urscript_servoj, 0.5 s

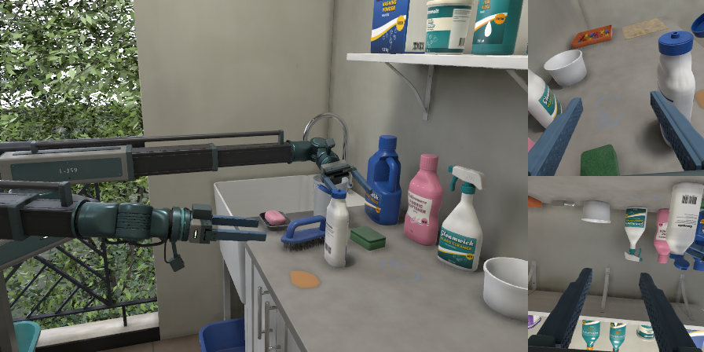R joints -23 61 88 63 -22 -65, 727 208 1117, 72 67 -17, -68 73 1, 56. L joints 46 220 220 71 -86 82, 808 629 1080, 72 -61 -32, -67 -72 -15, 80. Torso joints 669. Camera 1113 -463 1468, -46 84 -29, 88 48 1
servoj([-0.4056, 0.061, 0.088, 1.1054, -0.3816, -1.1289]) # right
rq_move(78) # right
servoj([0.8009, 0.220, 0.220, 1.2440, -1.5045, 1.4362]) # left
rq_move(0) # left
set_torso([0.669])

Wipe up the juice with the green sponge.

servoj([-0.4060, 0.061, 0.088, 1.1043, -0.3813, -1.1279]) # right
servoj([0.7347, 0.227, 0.227, 0.8586, -1.3139, 1.5447]) # left
